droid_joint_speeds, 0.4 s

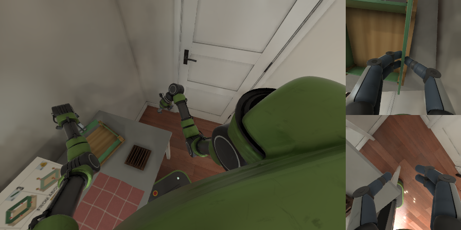R joints 11 13 101 43 -108 85, 571 -236 931, 23 0 -97, 9 -100 2, 50, tips 0 -34 146, 12 33 147, -12 33 147. L joints 7 39 60 -18 -69 -160, 714 341 922, -16 6 -99, 88 46 -11, 0, tips 0 8 144, 12 -8 147, -12 -9 146. Torso joints 664. Base. Camera 96 -35 1656, 47 -27 -84, -50 -87 0

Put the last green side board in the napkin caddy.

[0.00, 0.00, 0.00, 0.00, 0.00, 0.00, 0.60, 0.000, 0.000, 0.000, 0.000, 0.000, 0.000, 0.000, 0.000, 0.000, 0.00, -0.03, 0.04, 0.04, 0.00, -0.07, 1.00, 0.000, 0.000, 0.000, 0.000, 0.000, 0.000, 0.000, 0.000, 0.000, 0.000, 0.000, 0.000, 0.000]
